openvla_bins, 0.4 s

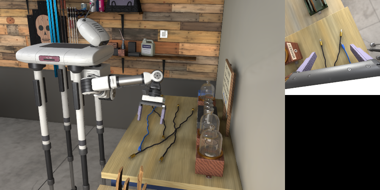R 39 126 1344, -16 98 -10, -92 -12 37, 110. Base. Camera 728, 1 -95 -32

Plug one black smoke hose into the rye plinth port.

173 161 115 128 127 128 129 128 128 128
